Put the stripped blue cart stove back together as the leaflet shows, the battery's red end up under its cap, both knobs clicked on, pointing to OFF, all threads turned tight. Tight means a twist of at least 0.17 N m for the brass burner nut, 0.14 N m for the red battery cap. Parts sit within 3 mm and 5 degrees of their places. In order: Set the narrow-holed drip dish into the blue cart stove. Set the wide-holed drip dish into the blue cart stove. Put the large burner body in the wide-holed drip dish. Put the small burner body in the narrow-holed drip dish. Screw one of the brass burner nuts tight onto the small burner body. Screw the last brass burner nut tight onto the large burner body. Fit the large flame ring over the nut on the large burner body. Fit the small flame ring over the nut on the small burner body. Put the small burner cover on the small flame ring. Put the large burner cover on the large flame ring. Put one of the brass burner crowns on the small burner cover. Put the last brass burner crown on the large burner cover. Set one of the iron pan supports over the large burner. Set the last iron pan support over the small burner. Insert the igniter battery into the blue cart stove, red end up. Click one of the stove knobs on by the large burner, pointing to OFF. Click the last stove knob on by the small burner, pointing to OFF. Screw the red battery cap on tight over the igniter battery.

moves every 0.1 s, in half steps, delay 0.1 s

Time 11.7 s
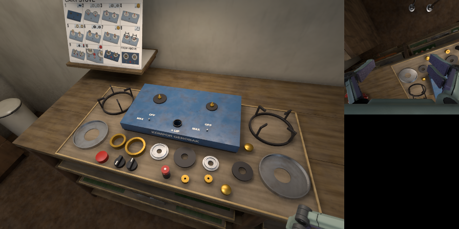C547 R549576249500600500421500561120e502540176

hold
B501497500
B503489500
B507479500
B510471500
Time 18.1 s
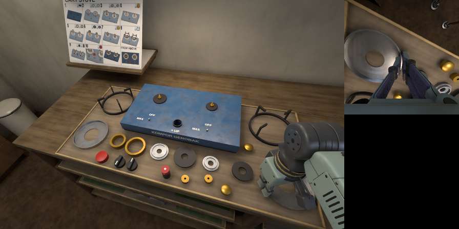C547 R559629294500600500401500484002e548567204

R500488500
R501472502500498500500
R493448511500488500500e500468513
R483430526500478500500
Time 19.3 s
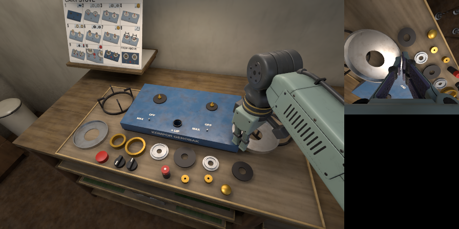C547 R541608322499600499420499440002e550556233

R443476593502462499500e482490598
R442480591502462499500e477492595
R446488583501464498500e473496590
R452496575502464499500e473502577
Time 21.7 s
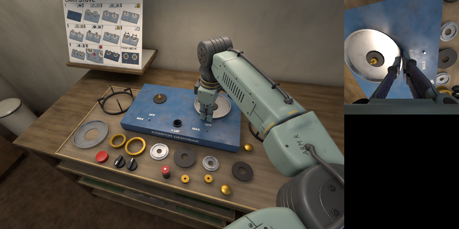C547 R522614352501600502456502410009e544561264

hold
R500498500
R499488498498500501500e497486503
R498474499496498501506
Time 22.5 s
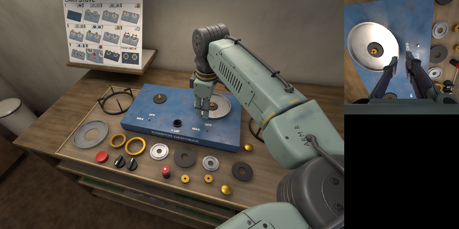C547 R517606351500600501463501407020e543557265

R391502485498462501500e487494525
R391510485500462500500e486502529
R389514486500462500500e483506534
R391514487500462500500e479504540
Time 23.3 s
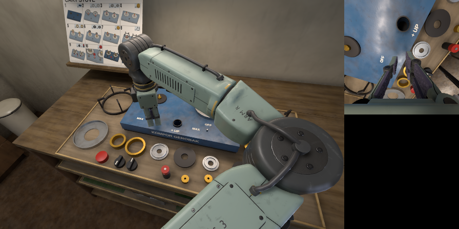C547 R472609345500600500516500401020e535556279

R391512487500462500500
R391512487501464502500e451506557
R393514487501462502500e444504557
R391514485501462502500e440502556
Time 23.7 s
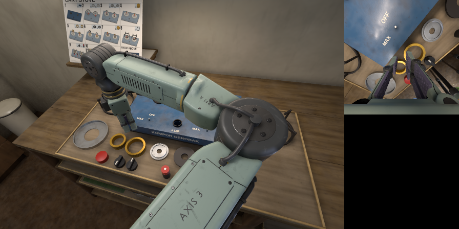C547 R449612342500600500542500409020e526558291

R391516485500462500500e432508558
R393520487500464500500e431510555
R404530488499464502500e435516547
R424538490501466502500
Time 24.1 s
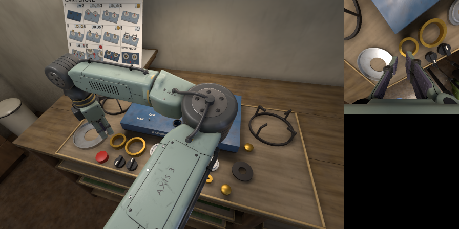C547 R427616339501600500565500424020e511559303

R452540494501476502500
R478532496500488500500
R494518500
hold
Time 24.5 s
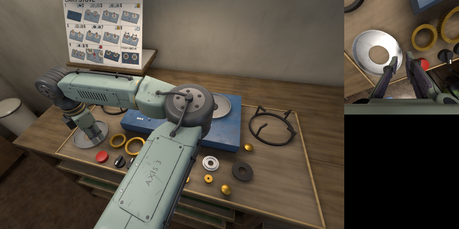C547 R418623338501600500576499434020e503563308

R500500500501500502500
hold
R502502499500500500497
R500512500
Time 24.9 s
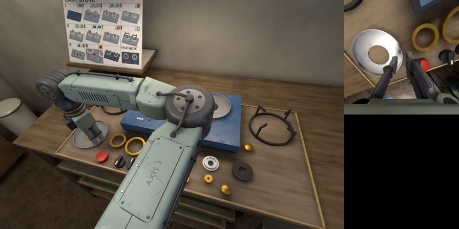C547 R418623338500600500576500435020e504564308

R500522500
R499528498
R501528498
R502520499
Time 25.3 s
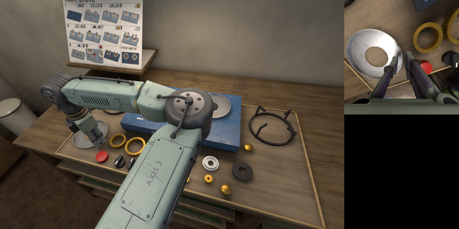C547 R418628338500600500576500434017e504566309

hold
hold
R499498498500500500483
hold
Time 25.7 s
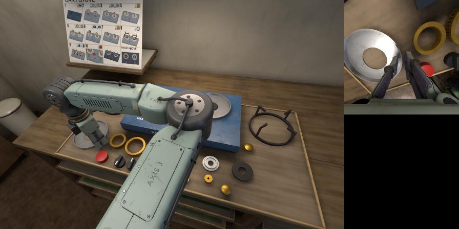C547 R418629338500600500576500434016e504567309

hold
hold
hold
hold
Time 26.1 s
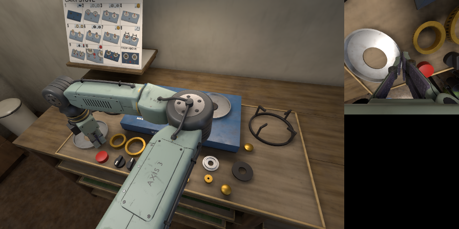C547 R418629338500600500576500434003e504567309

R501498502
R501488502e502488499
R502472501500502500500e501482498
R512448507501506502500e510470491
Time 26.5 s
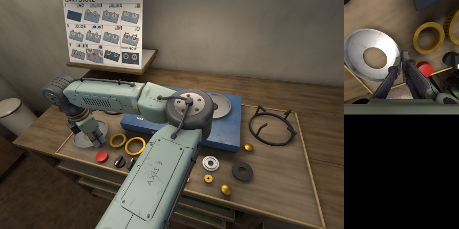C547 R418628338500600500575500434002e504566309

R527428513501510502500
R551424524500514500500
R573438532500516500500
R590458539500522500500e548480464
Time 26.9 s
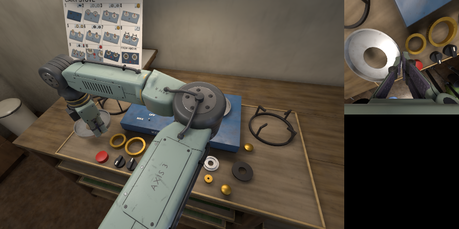C547 R426614341500600500570500429002e507560306

R597470543500526500500e549484462
R598476545500530500500e543488464
R598478545500530500500e536492468
R599480543501528498500e532490469
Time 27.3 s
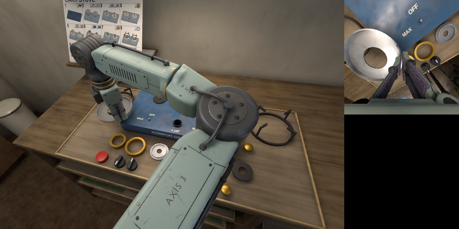C547 R446608350499600500555500416002e518557298

R600478545501526498500e530492470
R597480543502522499500e525492473
R597482543500520500500e519494480
R596490542500516500500e518500482
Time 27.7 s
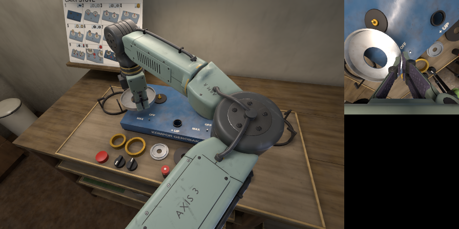C547 R466603360500600500539500408002e524556292

R582498536502510499500e512504490
R556510525e508506493
R529516514501502498500
R508514506
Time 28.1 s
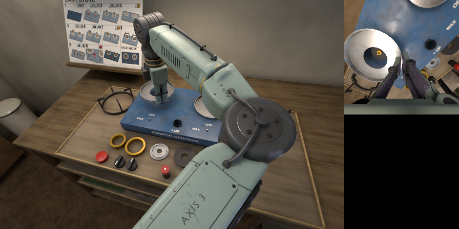C547 R481604366500600500533500406002e527556289

hold
R500500500
hold
R500500500
R500508500502500501500
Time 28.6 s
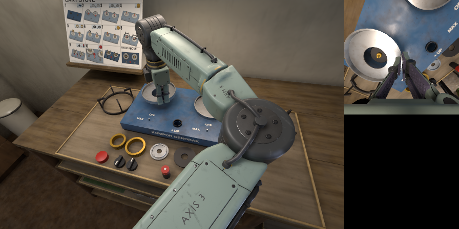C547 R482605367500600500533500406002e527557289

R499516498505500503500
R499524498
R499528498502500501500
R498530501
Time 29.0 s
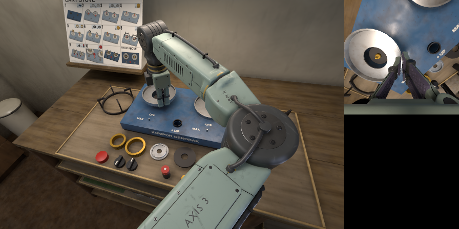C547 R482609366499600502533502406002e528559288

R500526500
R500520500
R500512500
R500506500
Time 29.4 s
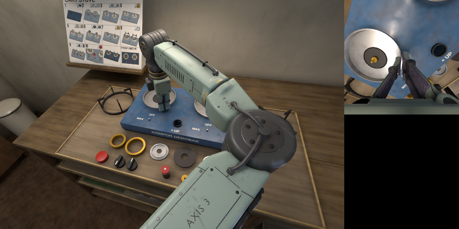C547 R482614366499600502533503406002e529562288

hold
hold
R500500500500500500510
R500500500500500500508
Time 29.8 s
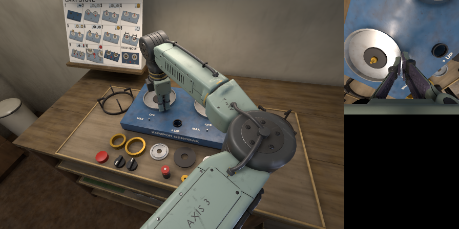C547 R482614366499600502533503406002e529563288

hold
hold
R500494500
R500482500496500499500e492484507
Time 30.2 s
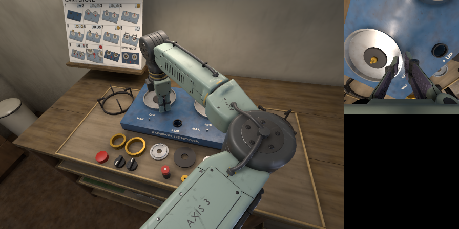C547 R482614366499600502533503406014e529563288

R499468490495500497540e494476502
R494460468498498499540e508474485
R494462441500494500540e525480465
R490474413498490501540e537486449
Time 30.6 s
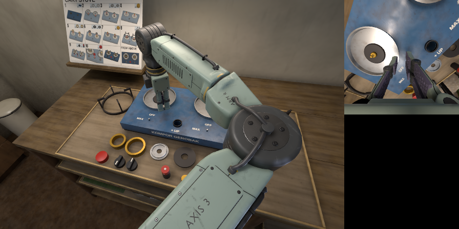C547 R481608362500600501534501406023e529559288

R487490397498486501540e541494442
R487500389498482501540e541500437
R488516393498478501536e538510440
R488538401498478501500
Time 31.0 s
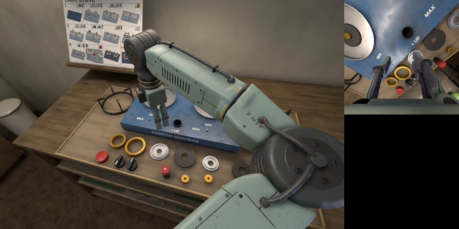C547 R479606341500600501544501410058e537557276

R491560423498482501500
R494576452498486501500
R497572478498490501500e509534489
R498554492498494501500
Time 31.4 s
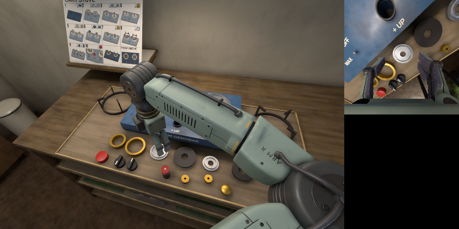C547 R477618328500600501555501416081e543564267

R499530498
R500512500
hold
hold
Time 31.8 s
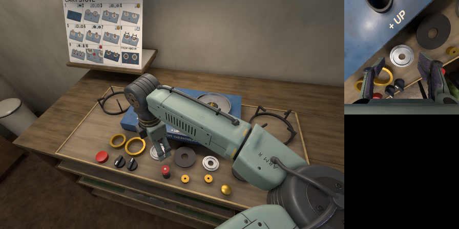C547 R477624327500600500556500417081e544567266

hold
R500512500500500500497
R499524498
R499532498
R500528500
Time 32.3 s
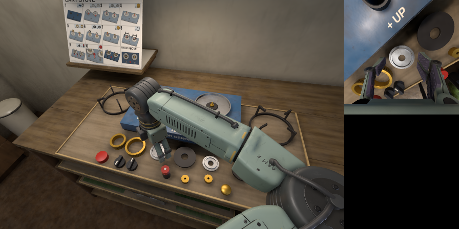C547 R477627327500600500556500417078e544569266

R500520500
hold
R500500500
R500498500500500500479
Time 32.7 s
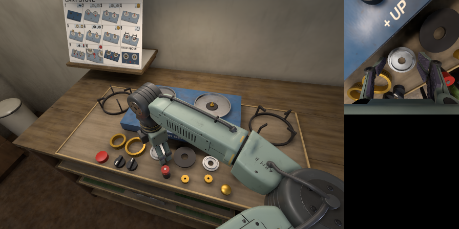C547 R477631327500600500556500417078e544571266

hold
hold
hold
hold
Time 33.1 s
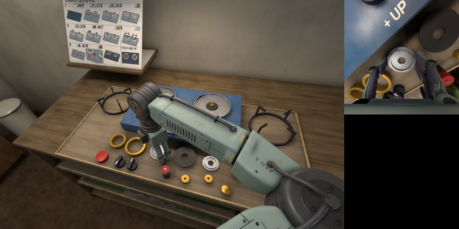C547 R477631327500600500556500417067e544571266

hold
R500498500
R500488500
R500470500
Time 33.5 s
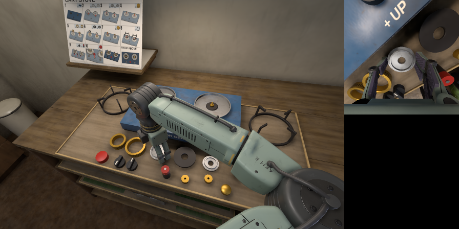C547 R477630327500600500556500417066e544571266

R501440502e498468501
R500416508e495452504
R500410534e482450524
R500416561e473456542
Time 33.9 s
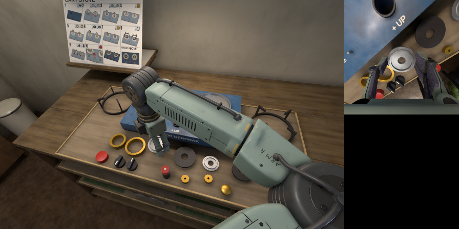C547 R477617328500600500556500417066e544565266

R497440587e464472559
R498462603e456480568
R497480614e451488572
R497488614e448492568
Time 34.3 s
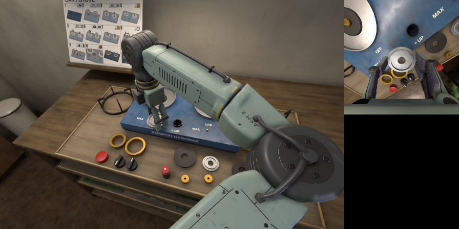C547 R477606347500600499556499417066e536558278

R498492616e442498570
R499492613e437498567
R499498607e435498562
R501504598e436504557
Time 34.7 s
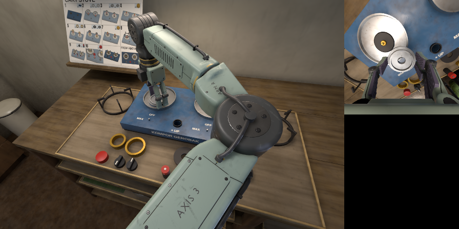C547 R476604370499600499556499417066e524557292

R500512569e454504539
R500516540
R501512516
hold
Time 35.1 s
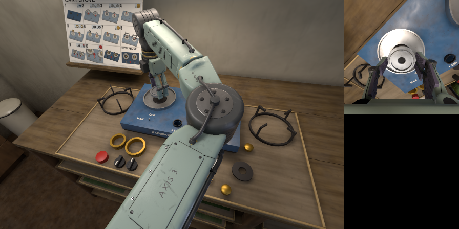C547 R476606383500600499556500417066e513558301

hold
hold
R500512500
R499522498
R499532498
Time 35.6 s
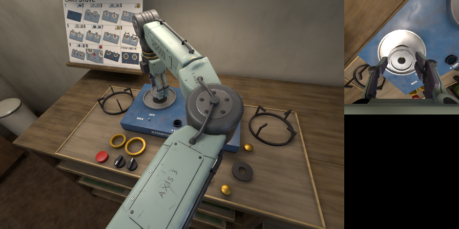C547 R476607383500600500556500417066e513559302

R500532500
R500526500
R500518500
hold
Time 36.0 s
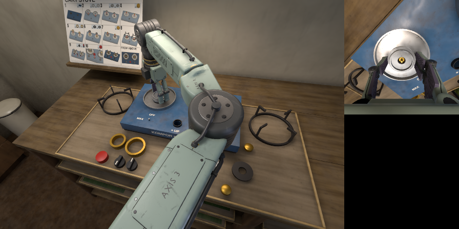C547 R476613383500600500556500417066e514562302

R500502500
hold
hold
R500502500500500500512
hold
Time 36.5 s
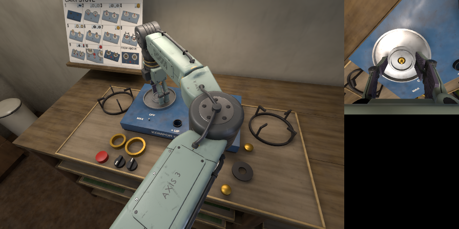C547 R476614383500600500556500417066e515563302

hold
hold
hold
hold
R500492500
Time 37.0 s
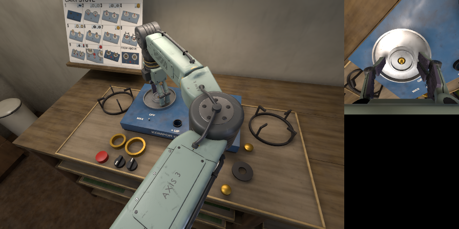C547 R476614383500600500556500417078e515563301

R500482500
R505468494500500500489
R511458482e512474486
R528460460e536474466
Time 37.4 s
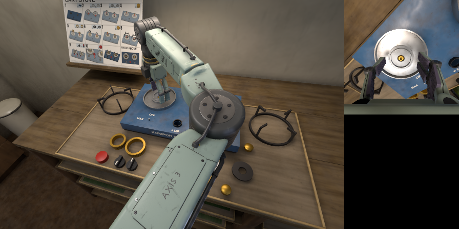C547 R477610382500600500556500417076e515561301

R545472436e560484444
R554488418e573496430
R560498410e574498421
R560502408
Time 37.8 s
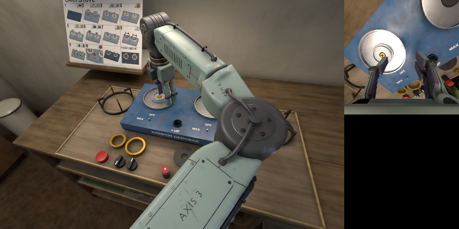C547 R486605368500600501556500417067e525558291

R558502411
R560502408e558508411
R562502408e553504406
R560504410e545506407
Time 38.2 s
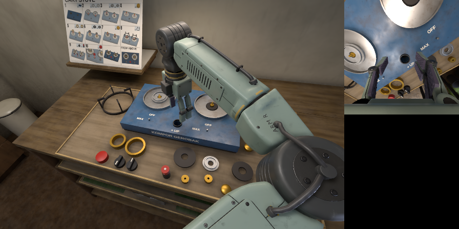C547 R498605349500600501556501417067e539559273

R560504410e540510404
R560504410e533512404
R560504408e529512397
R557518413e522518401
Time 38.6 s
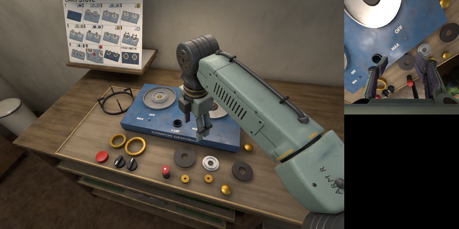C547 R511606331500600501556500417067e548560253

R554536418e516528407
R543558435e511540421
R527574458e506542450
R513570479e503534474
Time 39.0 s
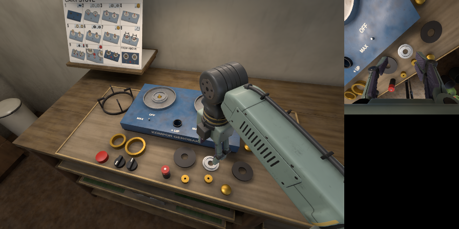C547 R520614316500600501556501417067e552566233

R506552492
R501526498
R500510500
hold
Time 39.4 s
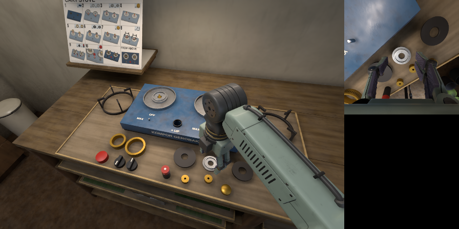C547 R522623314500600500556500417067e552572230

hold
hold
R500512500500500500496
R501526502
R500534500
